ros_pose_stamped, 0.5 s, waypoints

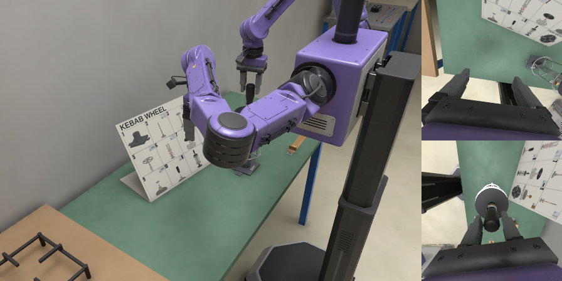R 333 9 349, 0 0 -100, 97 22 0, 42. L 345 300 327, 0 0 -100, 0 -100 0, 94. Base. Camera -180 1020 865, 47 -69 -55, -83 -56 0
right_pose: {position: {x: 0.3329, y: 0.0089, z: 0.3485}, orientation: {x: -0.624, y: -0.782, z: -0.001, w: 0.001}}
right_gripper: {position: 0.0423}
left_pose: {position: {x: 0.3445, y: 0.3003, z: 0.3272}, orientation: {x: 1.000, y: 0.002, z: 0.000, w: 0.002}}
left_gripper: {position: 0.0940}
base: {forward: 0.0000, left: 0.0000, turn_left: 0.000}

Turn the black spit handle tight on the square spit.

right_pose: {position: {x: 0.3331, y: 0.0090, z: 0.3487}, orientation: {x: -0.384, y: -0.923, z: 0.000, w: 0.001}}
left_pose: {position: {x: 0.3446, y: 0.3001, z: 0.3272}, orientation: {x: 1.000, y: 0.002, z: -0.001, w: 0.002}}
base: {forward: 0.0000, left: 0.0000, turn_left: -0.001}
